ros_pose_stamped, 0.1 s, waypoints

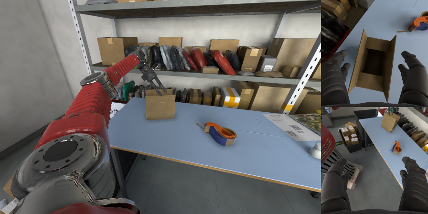R 489 -68 1158, -14 75 -65, 94 31 15, 126, tips 18 -74 147, 18 74 147, -18 74 147, -18 -74 147. L 506 770 971, 54 -14 -83, -26 -97 0, 126, tips 18 71 147, 18 -71 147, -18 -71 147, -18 71 147. Camera 104 78 1282, 44 75 -49, 86 -51 0
right_pose: {position: {x: 0.4888, y: -0.0676, z: 1.1576}, orientation: {x: -0.508, y: -0.753, z: -0.299, w: 0.292}}
right_gripper: {position: 0.1261}
right_thumb: {thumb_x: 0.0184, thumb_y: -0.0738, thumb_z: 0.1467}
right_index: {index_x: 0.0184, index_y: 0.0736, index_z: 0.1467}
right_middle: {middle_x: -0.0184, middle_y: 0.0736, middle_z: 0.1467}
right_ring: {ring_x: -0.0184, ring_y: -0.0736, ring_z: 0.1467}
left_pose: {position: {x: 0.5056, y: 0.7702, z: 0.9710}, orientation: {x: 0.949, y: -0.126, z: 0.287, w: 0.038}}
left_gripper: {position: 0.1261}
left_thumb: {thumb_x: 0.0184, thumb_y: 0.0713, thumb_z: 0.1465}
left_index: {index_x: 0.0184, index_y: -0.0708, index_z: 0.1465}
left_middle: {middle_x: -0.0184, middle_y: -0.0706, middle_z: 0.1469}
left_ring: {ring_x: -0.0184, ring_y: 0.0708, ring_z: 0.1465}

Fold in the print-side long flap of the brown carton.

right_pose: {position: {x: 0.4884, y: -0.0674, z: 1.1577}, orientation: {x: -0.508, y: -0.753, z: -0.299, w: 0.292}}
left_pose: {position: {x: 0.5054, y: 0.7704, z: 0.9630}, orientation: {x: 0.949, y: -0.126, z: 0.287, w: 0.038}}
left_gripper: {position: 0.1215}
left_thumb: {thumb_x: 0.0184, thumb_y: 0.0673, thumb_z: 0.1465}
left_index: {index_x: 0.0184, index_y: -0.0668, index_z: 0.1465}
left_middle: {middle_x: -0.0184, middle_y: -0.0676, middle_z: 0.1469}
left_ring: {ring_x: -0.0184, ring_y: 0.0668, ring_z: 0.1465}
